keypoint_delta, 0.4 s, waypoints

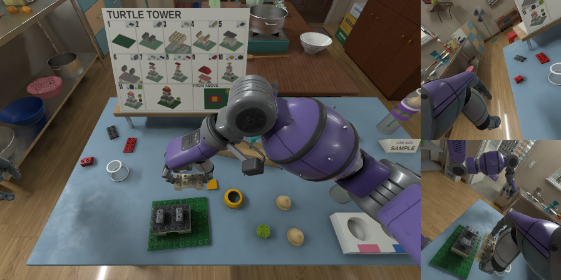R -47 377 186, 0 100 -1, -100 0 -2, 39, tips 16 10 124, 16 83 126, 6 45 63, -10 43 56. L -480 425 193, 0 100 0, 34 0 -94, 26, tips 14 -18 124, 15 -75 125, 7 -44 74, -10 -40 66. Base. Head 0 52. Camera 1313, 0 79 62, 100 0 0

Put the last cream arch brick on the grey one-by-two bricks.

R501500500484500500514500500t501520497i501480498m500500500r500500500 L500500500502500496499500505t500500500i500500500m500500500r500500500 B487526499 E499499
